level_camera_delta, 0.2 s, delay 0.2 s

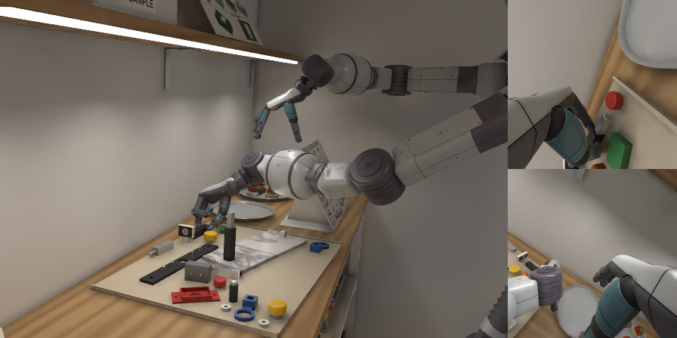R 91 198 1620, 0 100 0, -95 0 30, 119, tips 21 -14 152, 30 130 154, 6 130 155. L -132 478 1466, -26 79 -56, 90 0 -43, 9, tips 22 -36 153, 24 -77 155, 9 -55 92. Base. Camera 1327, 1 19 98, 100 -5 0

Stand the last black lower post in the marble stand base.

R500501500t500500500 L500494500500500500491t501486496i502517495m500501496 B500500500
